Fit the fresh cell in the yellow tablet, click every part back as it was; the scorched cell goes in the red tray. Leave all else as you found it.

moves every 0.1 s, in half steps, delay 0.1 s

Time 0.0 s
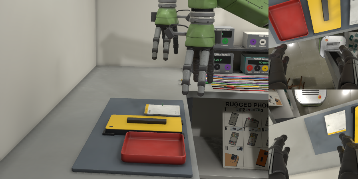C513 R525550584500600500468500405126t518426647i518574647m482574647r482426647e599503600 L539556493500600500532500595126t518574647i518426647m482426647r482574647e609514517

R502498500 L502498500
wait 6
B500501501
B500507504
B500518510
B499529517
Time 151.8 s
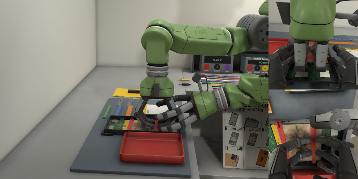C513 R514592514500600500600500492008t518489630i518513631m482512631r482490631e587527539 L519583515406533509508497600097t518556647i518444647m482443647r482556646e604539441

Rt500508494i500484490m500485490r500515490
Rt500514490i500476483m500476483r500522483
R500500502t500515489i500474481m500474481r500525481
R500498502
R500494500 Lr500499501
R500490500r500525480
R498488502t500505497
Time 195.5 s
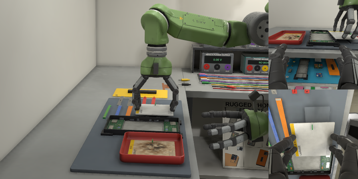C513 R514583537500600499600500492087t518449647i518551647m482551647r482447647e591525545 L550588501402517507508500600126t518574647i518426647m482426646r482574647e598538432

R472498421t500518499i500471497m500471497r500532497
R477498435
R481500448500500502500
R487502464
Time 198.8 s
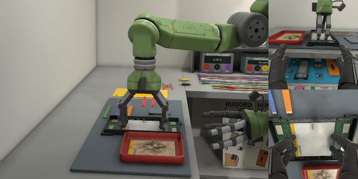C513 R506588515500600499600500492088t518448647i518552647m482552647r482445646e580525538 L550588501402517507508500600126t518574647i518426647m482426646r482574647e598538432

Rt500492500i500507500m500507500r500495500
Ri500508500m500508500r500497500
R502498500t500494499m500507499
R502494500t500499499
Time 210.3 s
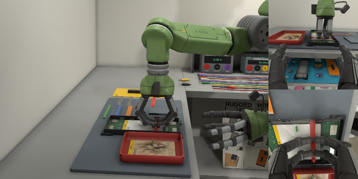C513 R515591514500600500600500492000t518492630i518507631m482507631r482493631e587528539 L550588501402517507508500600126t518574647i518426647m482426646r482574647e598538432

R502510500t500504500
R504514502t500501499i500496498m500495498r500504498
R504520502t500505496i500490494m500489494r500510494
R504526502t500514489i500478483m500477483r500523483
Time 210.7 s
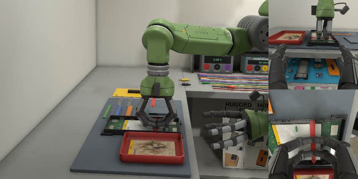C513 R515592514499600500600501492000t518493630i518506630m482506630r482494630e587528539 L550588501402516507508500600126t518574647i518426647m482426646r482574647e598538432

R504530502t500521483i500470472m500469472r500531472
R506532502t500521482i500469471m500468470r500532470
R506532504t501520484i500469472m500469472r500531472
hold
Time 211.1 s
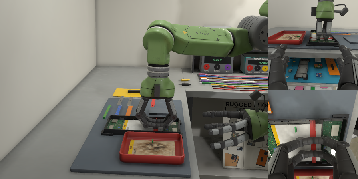C513 R514593514498600500600502492000t518495628i518505628m482505628r482495629e587528539 L550588501402516507508500600126t518574647i518426647m482426646r482574647e598538432

R506530504
R506516502
R504500502t499520484i500469473
R504498502m500469472
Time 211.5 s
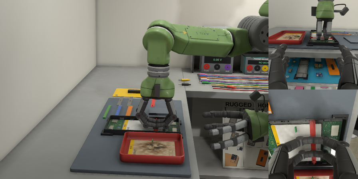C513 R514593514499600500600501492000t519495629i518504629m482505629r482495629e587528539 L550588501402516507508500600126t518574647i518426647m482426646r482574647e598539432

Ri500470471
Rr500531471
hold
R502496502i500470471
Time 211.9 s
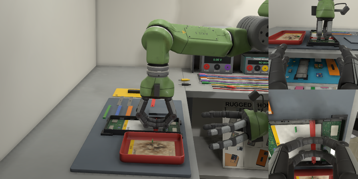C513 R515592514500600500600500492000t518495629i518504629m482505629r482495630e588528539 L550588501402517507508500600126t518574647i518426647m482426646r482574647e598539432

R502480508t500514489i500478481m500477481r500524481
R502464520t500501497i500495494m500494494r500506494
R503466556t500490501i500510501m500510501r500491501
R504480594t500489502i500513502m500512501r500488501
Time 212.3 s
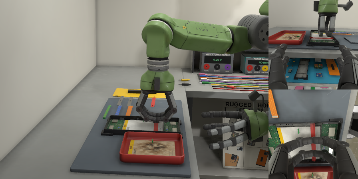C513 R515588517500600500600500492000t518493629i518504628m482505629r482494629e588527540 L550588501402517507508500600126t518574647i518426647m482426646r482574647e598538432

R505492616t500492502
R505498622i500506501m500505501r500495501
R505500622500502500500i500502500
R505500622
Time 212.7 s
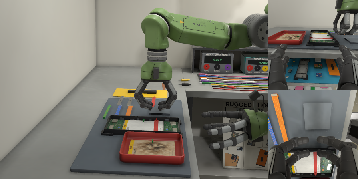C513 R515586541500600499600500492017t518484631i518516631m482516630r482484631e592527545 L550588501402516507508500600126t518574647i518426647m482426646r482574647e598538432

R503500622t501501500i500499500m500499500r500501500
R505500622
R505500618t500501500
R504500610504502500500
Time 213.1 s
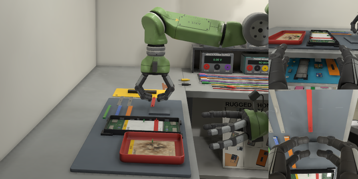C513 R516586567500600499600500491015t519484631i518516631m482515630r482485631e591526550 L550588501402517507508500600126t518574647i518426647m482426646r482574647e598538432

R504508590
R503516568
R501522536
R502522512
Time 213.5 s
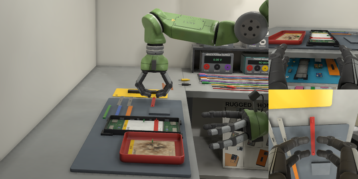C513 R516589584500600500600500490015t518485631i518515631m482515630r482485631e587526556 L550588502402517507508500600126t518574647i518426647m482426646r482574647e598538432

R502514500
hold
hold
hold
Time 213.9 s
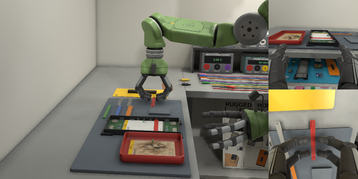C513 R516591585500600500600500490015t518485631i518515631m482515630r482485631e587526556 L550588501402517507508500600126t518574647i518426647m482426646r482574647e598538432

R502506498
R502512498
R502514500
R500512500
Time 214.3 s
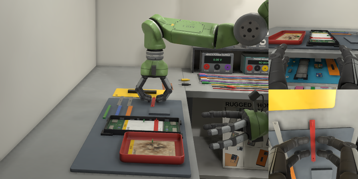C513 R516593584500600500600500490015t518485631i518515631m482515630r482485631e588527555 L550588502402517507508500600126t518574647i518426647m482426646r482574647e598538432

hold
R502502498
Rr500499500
hold
Rt500502500i500497500m500498500r500502500
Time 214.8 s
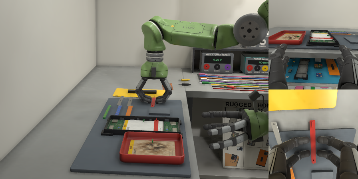C513 R516594585500600501600500490015t518485630i518515630m482515630r482485630e587527556 L550588501402516507508500600126t518574647i518426647m482426646r482574647e598538432

R502504498t500505500i500495500m500496500r500504500
hold
Rt500504500i500495500m500496500r500504500
Rt500503501i500495501m500496501r500504501
Rt500498500i500500501m500498500r500504500
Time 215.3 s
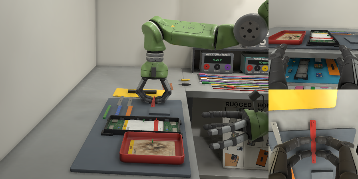C513 R516594584500600501600500490007t518489630i518512630m482512630r482489630e587527555 L550588501402516507508500600126t518574647i518426647m482426646r482574647e598538432

R502504500498500500500t500500499i500497499m500498499r500502499
R500500500t500502498i500495497m500495497r500505497
R500494500t500503498i500495497r500505497
R500488500
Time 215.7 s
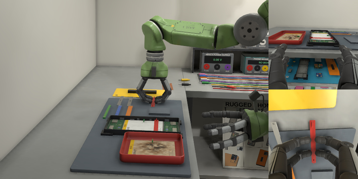C513 R516594584500600500600500490007t518489630i518511631m482511631r482489631e587527556 L550588501402516507508500600126t518574647i518426647m482426646r482574647e598538432

R502480498
R500470488e502486496 Le500502500
R495462472
R485470438
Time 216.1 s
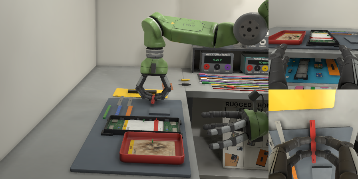C513 R516590584500600500600500490007t518489630i518511631m482511631r482489631e588526555 L550588502402517507508500600126t518574647i518426647m482426646r482574647e598539432

R474484407
R468494391498498500500
R466496385
R468500385
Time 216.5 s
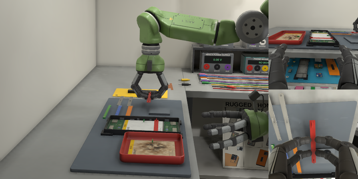C513 R511586567500600500600500491006t518489630i518511631m482511631r482489631e587525551 L550588501402516507508500600126t518574647i518426647m482426646r482574647e598539432

R470500385
R470500385496498502500
R468498387
R470498393
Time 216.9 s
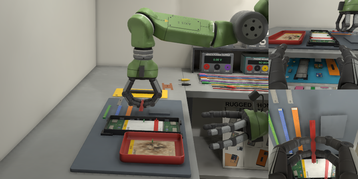C513 R504586543500600499600500491006t518489630i518511631m482511631r482489631e582525546 L550588501402517507508500600126t518574647i518426647m482426646r482574647e598539432

R472498401
R476502415496498500500
R481504434
R489508456
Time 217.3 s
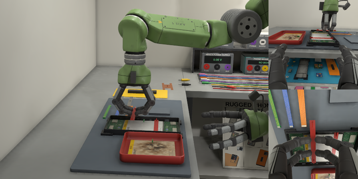C513 R498587522500600498600500492006t518489630i518511631m482511631r482489631e574523539 L550588501402517507507500600126t518574647i518426647m482426646r482574647e598539432

R495512476
R500508490
hold
hold
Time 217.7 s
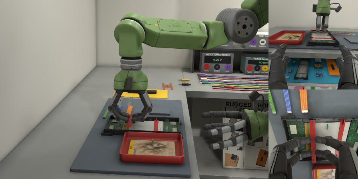C513 R497589515500600497600500493006t518489630i518511631m482511631r482489631e571523537 L550588501402517507508500600126t518574647i518426647m482426646r482574647e598539432

hold
hold
hold
R500500500500502502500
R500502500
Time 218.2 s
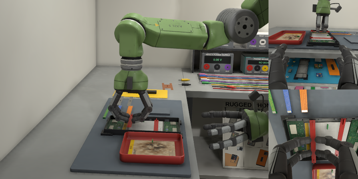C513 R497589515500600497600500492006t518489630i518511631m482511631r482489631e571523537 L550588501402517507508500600126t518574647i518426647m482426646r482574647e598539432

R502504500500502500500
R502506500
hold
R502502502
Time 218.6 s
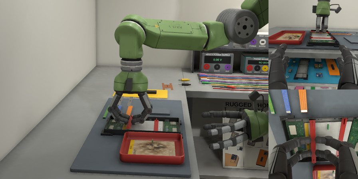C513 R497590515500600497600500491006t518489630i518511631m482511631r482489631e571523537 L550588501402517507508500600126t518574647i518426647m482426646r482574647e598539432

hold
R502500504
hold
R502500502
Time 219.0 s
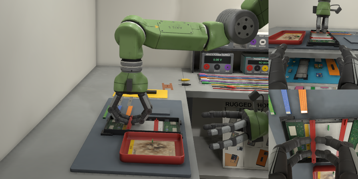C513 R497590516499600497600500491006t518489630i518511631m482511631r482489631e571523537 L550588501402517507508500600126t518574647i518426647m482426646r482574647e598539432

R502502500
R502504500502500500500
R502504500504500500500
R502502500504500500500
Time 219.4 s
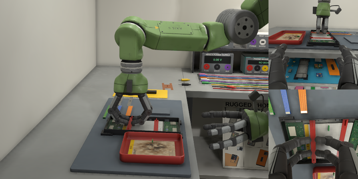C513 R497591516499600498600500491006t518489630i518511631m482511631r482489631e571523537 L550588501402517507508500600126t518574647i518426647m482426646r482574647e598539432

R502502500504500500500
R502504500
R502504500
R502502500
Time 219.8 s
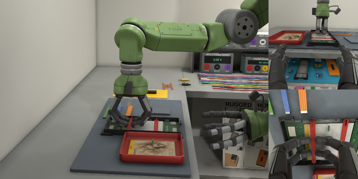C513 R497592516500600500600500491006t518489630i518511631m482511631r482489631e571523536 L550588501402517507508500600126t518574647i518426647m482426646r482574647e598539432

R502500500
R502500500
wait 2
Rt500501500i500497499m500498499r500503499
R502498500t500501500i500499500m500499500r500501500
Rt500499500i500501500m500501500r500499500
Rt500498500i500502500m500502500r500498500
R502496500t500497500i500503500m500503500r500497500
R502494500t500497500i500504500m500503500r500496500
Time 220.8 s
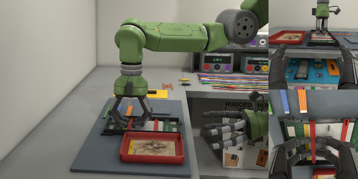C513 R497592515500600500600500491009t518487630i518512631m482513631r482488631e571523536 L550588501402517507508500600126t518574647i518426647m482426646r482574647e598539432

R502492500
R502492500
Rm500501500
hold
